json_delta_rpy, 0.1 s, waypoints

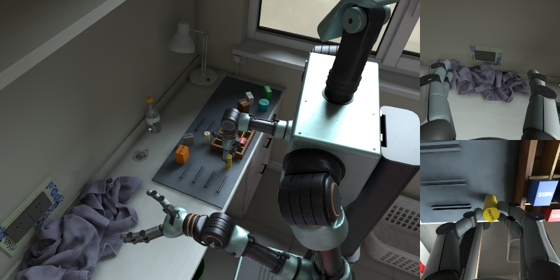R 360 -274 80, 0 0 -100, -12 -99 0, 22, tips 0 -20 146, 12 20 147, -12 19 147. L 481 247 393, 98 0 -19, 0 -100 0, 126, tips 0 75 145, 12 -74 147, -12 -74 147. Base. Camera 143 615 1210, 22 -63 -74, -95 -31 -1

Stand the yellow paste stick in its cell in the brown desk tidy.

{"right": {"position": {"x": 0.0, "y": 0.0, "z": 10.0}, "rotation": {"roll": -0.7, "pitch": -0.2, "yaw": 0.5}, "grip": 0.06, "thumb": {"thumb_x": 0.0, "thumb_y": 1.1, "thumb_z": -0.2}, "index": {"index_x": 0.0, "index_y": -1.7, "index_z": -0.1}, "middle": {"middle_x": 0.0, "middle_y": -3.9, "middle_z": -0.1}}, "left": {"position": {"x": -0.2, "y": -0.4, "z": 0.2}, "rotation": {"roll": 0.0, "pitch": 0.4, "yaw": 0.1}}, "base": {"forward": -0.1, "left": -0.4, "turn_left": 0.0}}
